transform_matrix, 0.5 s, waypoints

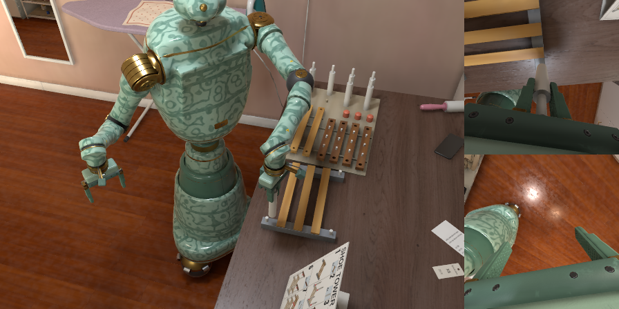R 139 -479 120, 0 0 -100, 0 -100 0, 110. L 533 -44 181, 0 0 -100, 36 -93 0, 25. Base. Camera 1279 -662 1305, -61 38 -70, 55 83 -3
right matrix: 1.000 0.001 -0.001 0.139 0.001 -1.000 0.000 -0.479 -0.001 0.000 -1.000 0.120; gripper: 0.110
left matrix: 0.933 0.359 0.001 0.533 0.359 -0.933 0.001 -0.044 0.002 -0.001 -1.000 0.181; gripper: 0.025
base: 0.000 0.000 0.000

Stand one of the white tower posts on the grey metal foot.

right matrix: 1.000 0.001 0.000 0.139 0.001 -1.000 0.001 -0.479 0.000 -0.001 -1.000 0.120
left matrix: 0.930 0.368 0.007 0.534 0.368 -0.930 0.002 -0.047 0.007 0.001 -1.000 0.180; gripper: 0.000
